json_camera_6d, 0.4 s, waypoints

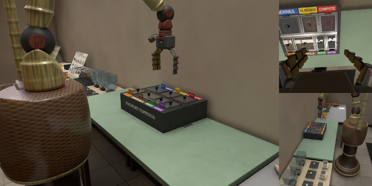R 132 -107 1081, 4 96 29, 54 23 -81, 132. Base. Camera 491, -3 -96 -29
{"arm": {"position": [0.132, -0.107, 1.081], "rotation": [0.842, -0.187, 0.506, 0.538, 0.230, -0.811], "gripper": 0.132}, "base": [0.000, 0.000, 0.000]}

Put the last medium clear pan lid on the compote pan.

{"done": true}
